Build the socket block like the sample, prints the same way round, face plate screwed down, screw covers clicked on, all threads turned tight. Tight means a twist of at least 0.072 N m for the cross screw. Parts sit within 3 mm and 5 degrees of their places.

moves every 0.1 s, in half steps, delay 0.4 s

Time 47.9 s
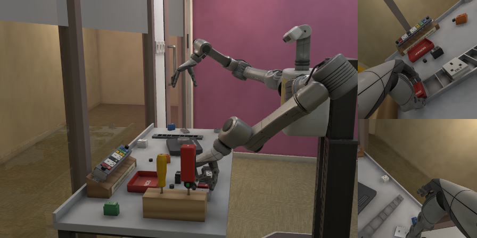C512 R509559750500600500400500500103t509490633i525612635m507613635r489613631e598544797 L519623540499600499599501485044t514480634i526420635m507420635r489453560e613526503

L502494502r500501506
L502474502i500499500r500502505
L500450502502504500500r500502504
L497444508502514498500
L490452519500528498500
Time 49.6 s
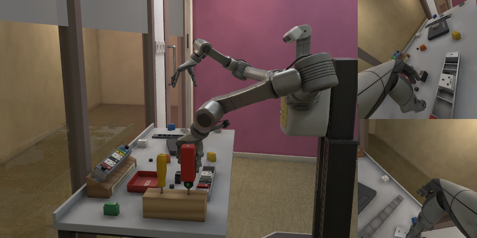C512 R509559750500600500400500500103t509490633i525612635m507613635r489613631e598544797 L508610557500600500554500416054t513485634i526415635m507415635r489457571e593524507

L478506540500554500500
L482504536500548500500e426512540
L485504528500538500500
L490500519498528500500
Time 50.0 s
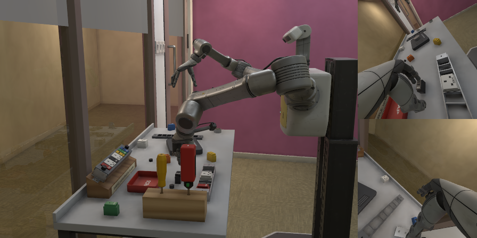C512 R509559750500600500400500500103t509490633i525612635m507613635r489613631e598544797 L504611565500600500521500402054t513485634i526415635m507415635r489457571e581526511

L497500510498514500500
L500498502500504500500
L502498500
hold
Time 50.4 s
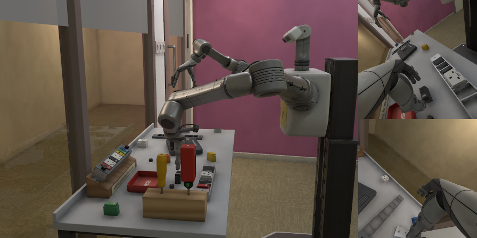C512 R509559750500600500400500500103t509490633i525612635m507613635r489613631e598544797 L499612572500600501486501401054t513485634i526415635m507415635r489457571e567528518

hold
hold
hold
hold
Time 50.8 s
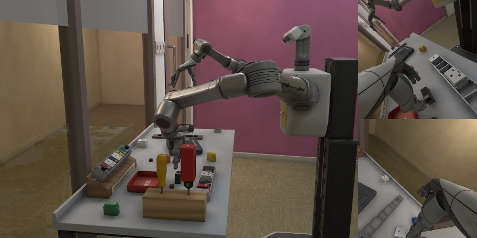C512 R509559750500600500400500500103t509490633i525612635m507613635r489613631e598544797 L498612574500600501479501402054t513485634i526415635m507415635r489457571e564529520

hold
L502514500500498502500
L502528500498496502500
L502536500498496500500
L500534500
L500532500
L502526500
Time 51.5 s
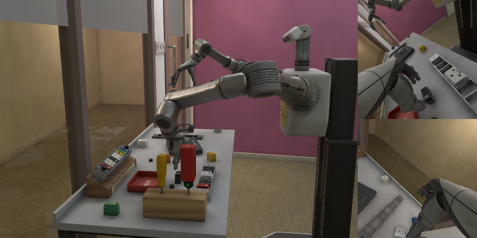C512 R509559750500600500400500500103t509490633i525612635m507613635r489613631e598544797 L498614574500600500480500402054t513485634i526415635m507415635r489457571e564530520

L504516500
hold
hold
Lt500498500i500501500m500502500
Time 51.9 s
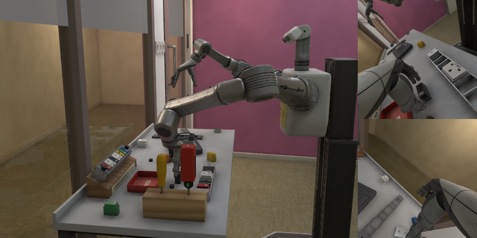C512 R509559750500600500400500500103t509490633i525612635m507613635r489613631e598544797 L498621574500600500482500402054t513485634i526415635m507415635r489457571e562533520

Lt501494500i500505500m500505500
Lt501495500
Lt501495500i500504500m500505500
Lt501496500i500504500m500505500
Lt500501500i500504500m499500500
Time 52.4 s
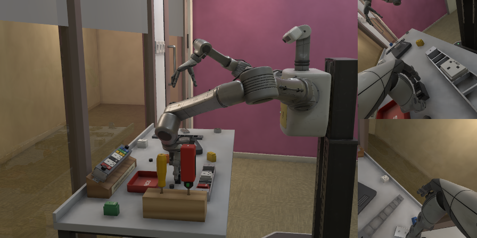C512 R509559750500600500400500500103t509490633i525612635m507613635r489613631e598544797 L498624573500600500482500402053t513484634i526415635m507415635r489457571e562534520

Lt500499500i500499500m500501500
Lt501488498i499503499m500505498r500500499
Lt502477495i499508498m500511497r500500497
Lt502472493i499513498m499514496
